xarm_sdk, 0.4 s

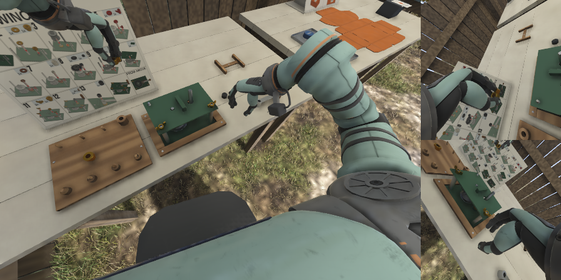R 382 -194 142, -2 0 -100, 87 50 -2, 32, tips 13 17 104, 20 62 105, 6 62 105. L 540 106 229, 0 0 -100, -93 36 0, 8, tips 12 -28 104, 21 -47 106, 5 -49 105. Base. Camera 150 -21 456, 43 -17 -89, -28 -96 5
right.set_servo_cartesian([381.8, -193.7, 141.7, -178.8, -0.6, 120.0])
right.set_gripper_position(337)
right.move_thumb(12.7, 17.2, 104.5)
right.move_index(19.8, 61.6, 105.3)
right.move_middle(5.6, 61.8, 105.4)
left.set_servo_cartesian([540.2, 105.6, 229.4, -179.9, 0.2, -111.0])
left.set_gripper_position(83)
left.move_thumb(12.0, -27.8, 104.3)
left.move_index(20.8, -47.0, 105.8)
left.move_middle(4.7, -49.5, 105.3)
base.move(0.0, 0.0, 0.0)

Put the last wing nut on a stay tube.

right.set_servo_cartesian([382.0, -193.9, 141.6, -178.8, -0.6, 120.0])
right.set_gripper_position(336)
right.move_thumb(12.3, 16.8, 103.9)
right.move_index(19.9, 60.8, 105.1)
right.move_middle(5.8, 61.5, 105.1)
left.set_servo_cartesian([505.8, 68.5, 158.0, -180.3, -0.1, -114.7])
left.set_gripper_position(0)
left.move_thumb(13.8, -40.3, 100.3)
left.move_index(18.7, -39.4, 102.8)
left.move_middle(5.4, -44.2, 103.0)
